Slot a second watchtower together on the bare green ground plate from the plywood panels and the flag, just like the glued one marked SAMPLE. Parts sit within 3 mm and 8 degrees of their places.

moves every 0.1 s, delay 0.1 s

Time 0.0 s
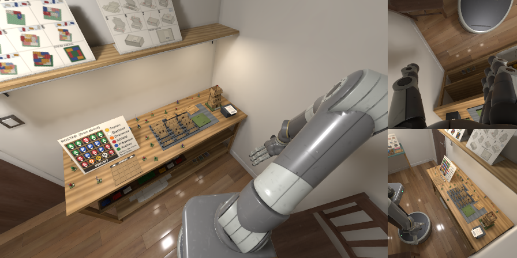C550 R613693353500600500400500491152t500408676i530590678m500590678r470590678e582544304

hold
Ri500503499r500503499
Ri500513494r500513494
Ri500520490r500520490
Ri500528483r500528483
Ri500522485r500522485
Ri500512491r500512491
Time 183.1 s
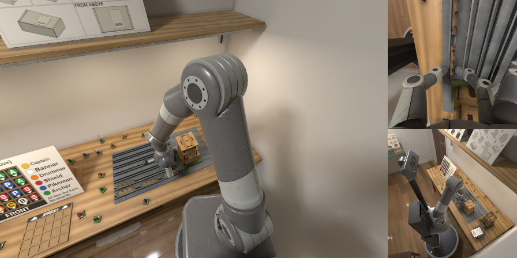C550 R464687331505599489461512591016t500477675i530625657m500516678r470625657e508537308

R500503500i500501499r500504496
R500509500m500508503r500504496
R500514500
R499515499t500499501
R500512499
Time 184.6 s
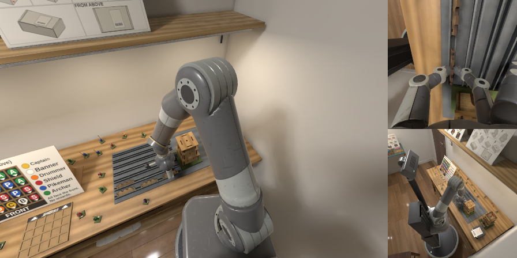C550 R464694330505599489461512591002t500486676i530624658m500511679r470624657e505540312

R501475499i500492506r500492506
R501463500t500513494i500492506r500492506
R501454501i500492506r500492506
R501448502i500492505r500492505
R503445502i500492505r500492505
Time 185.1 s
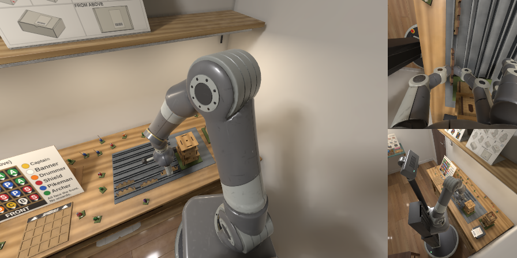C550 R464678330504599490461511591000t500487675i530613666m500509678r470613666e513533301

R505445503500500500500i500492505r500492505
R507445505501500500500i500492505r500492505
R510446508501500500500i500492505r500492505
R518453513503500501500i500495503r500492504
R530469522505499502500
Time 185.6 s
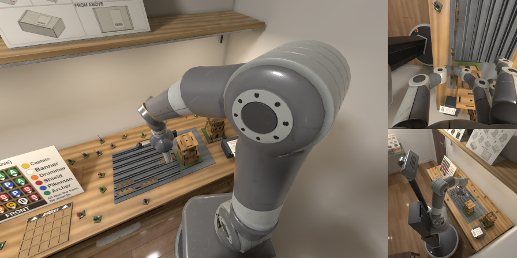C550 R468647332503600492460509591000t500487675i530601674m500510678r470601673e525524281

R539485528507499502500
R542495531508499503500
R539501528507499503500
R532508522506499502500
R522514516505499501500
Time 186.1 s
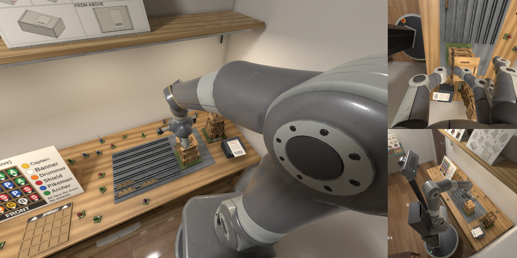C550 R485638346497600504459496591000t500487675i530599675m500510678r470596676e532522268

R510516508
R503513502
R501507500
hold
hold
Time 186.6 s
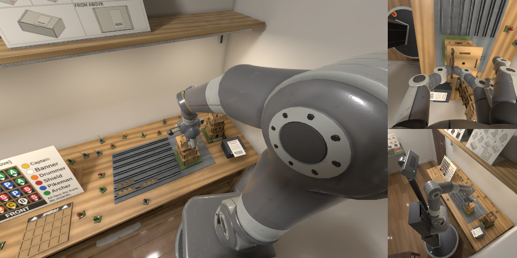C550 R493645351496600509458490590000t500487675i530599675m500510678r470596676e532522271

hold
hold
R500501500
R500503500501501501500
R500504500
R500504500500500500500
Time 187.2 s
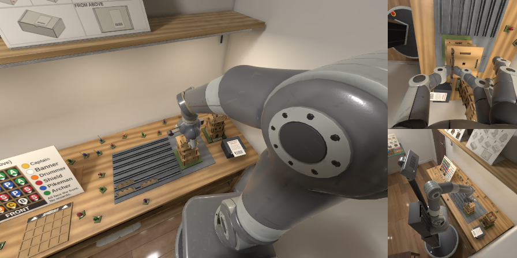C550 R493646351495599510458489590000t500487675i530599675m500510678r470596676e532522271

R500504500
R500505500
R500505500
R500503500
R500501500
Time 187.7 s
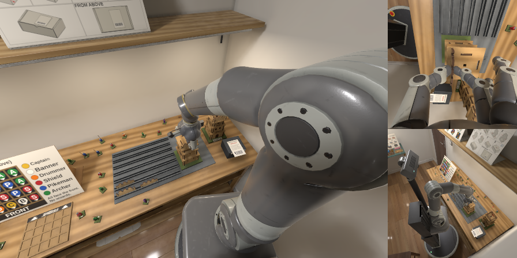C550 R493648351495599510458489590000t500487675i530599675m500510678r470596676e531522273

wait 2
Rt500507497m500488495r500499500
Rt500501499m500498499r500499500
Rt500499500m500501500r500501500
Rt500498500m500502500r500501500
Rt500496500m500503500
Rt500494500i500505497m500506500r500505498
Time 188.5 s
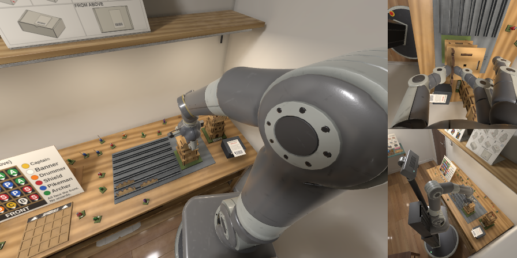C550 R493649351495599510458489590003t500486675i530599675m500512678r470596676e531522273

Rt500494500i500514491m500506500r500516491
Rt500497500i500515490r500517490
Ri500516489m500502500r500516490
Ri500514490r500514489
Ri500510492r500511491
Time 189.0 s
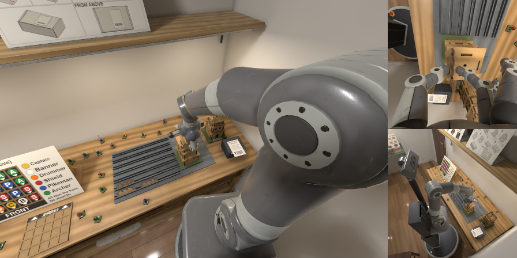C550 R493649351495599510458489590015t500480675i530611667m500518678r470611668e531522273

R500499500i500506495
R500495500
R500486500
R497475498r500501499
R488466494499500500500
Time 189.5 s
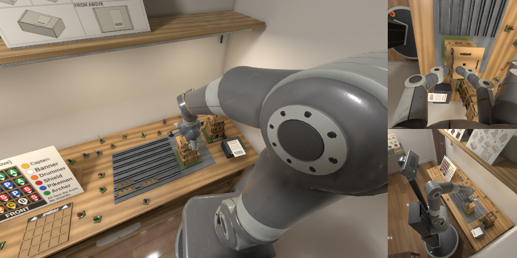C550 R493646351495599510458489590015t500480675i530624657m500518678r470624658e532522270

R476471488
R463496481499500499500
R454519476498501499500
R451528476498501499500
R452529475498500500500
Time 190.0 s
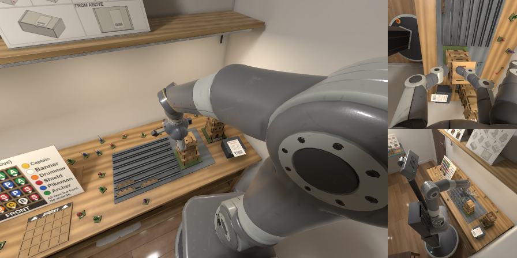C550 R478640343496600508459491591015t500480675i530624657m500518678r470624657e531522268

R453529475498500500500
R452529475
R452529475499500500500
R452528475498500500500
R453529475
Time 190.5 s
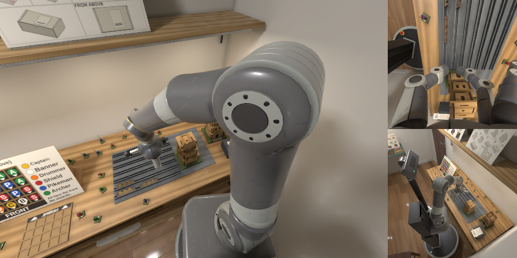C550 R454654331498600505459494591015t500480675i530624657m500518678r470624657e519526285

R452529475499500501500
R452528474499500501500
R453528475498500500500
R454528476
R457527478499501501500
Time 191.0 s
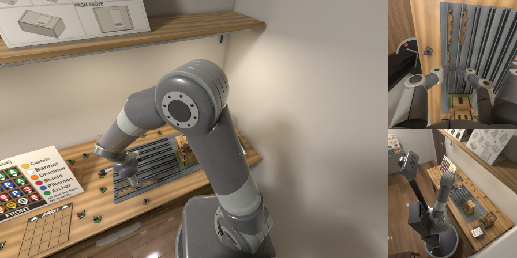C550 R427670316500600502460498592015t500480675i530624657m500518678r470624657e497537298

R464524481499501501500
R474521487
R485519493
R493514497
R498506499
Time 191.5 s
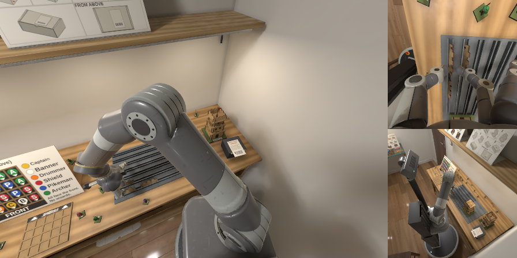C550 R408684306501600500461500592015t500480675i530624657m500518678r470624657e480549301

hold
R501500501
hold
hold
R500507500
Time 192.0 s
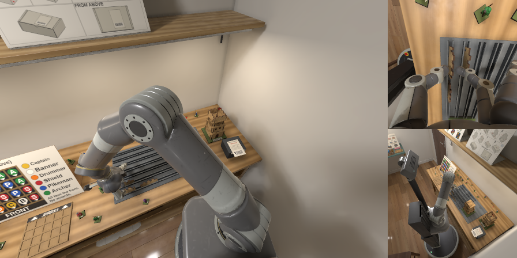C550 R406687306500600500461500592015t500480675i530624657m500518678r470624657e478550301

R500514500
R500516500
R501513500
R501507498500500500500
R501501497t500503500m500496500
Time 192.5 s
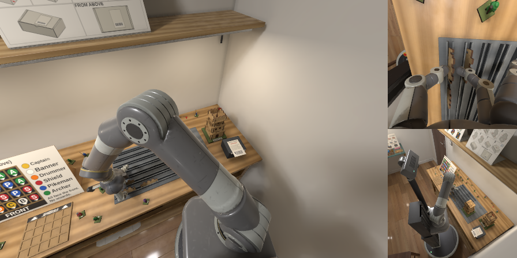C550 R407693306500600500461500592015t500480675i530624657m500518678r470625657e476553302

R502499496t500504500m500495500
R502499496m500495500
Rt500504501m500495500
Rt500504501m500495500
Rt500504500m500495500
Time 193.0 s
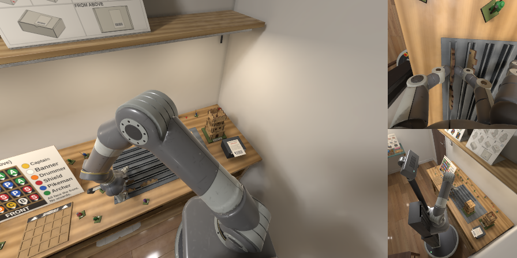C550 R407693304500600500461500592006t500484676i530624657m500513678r470625657e475553301

Rt500501500m500498500
R500498500t500505497i500498501m500492496r500498502
R500490500t500510495i500495505m500485492r500493506
R501478500t500513494i500493506m500480490r500493506
R505465503i500492506r500492506
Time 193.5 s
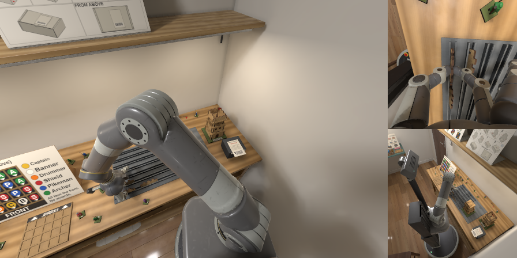C550 R407692304500600500461500592000t500486676i530622659m500510678r470623659e476552301

R510456508i500492506r500492506
R520457517i500492506r500492506
R531463525500500500500t500512495i500492505r500492505
R538470532501499500500i500492505r500492505
R541475535i500492505r500492505
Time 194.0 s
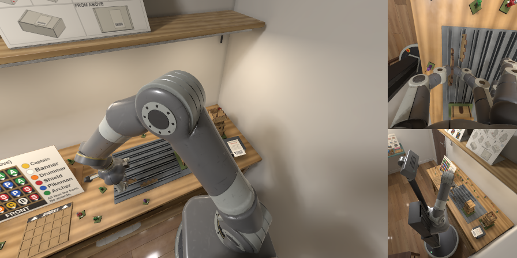C550 R414672309499600501460499592000t500487675i530612667m500509677r470612667e492539298

R542477534501500499500i500492505r500492505
R542478535i500492504r500492504
R542478535501500500500
R542477535
R542477534501500499500i500496501r500496501
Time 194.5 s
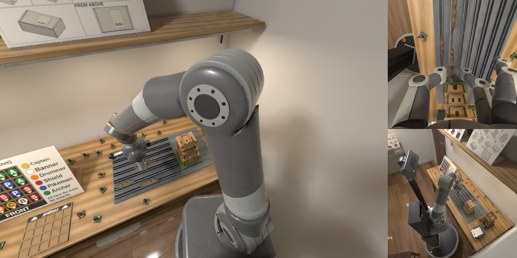C550 R439657331498600503460496591000t500487675i530598675m500509677r470598675e512530293

R541478534501499499500
R541478535501499500500
R542477535501500500500
R542477534
R541478534501500499500
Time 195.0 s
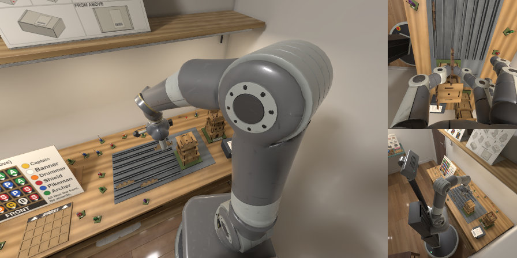C550 R462644350497600505459494591000t500487675i530594676m500509677r470594676e524525286

R540481534502500499500
R538487532502500500500
R530503524
R519519516
R508524508
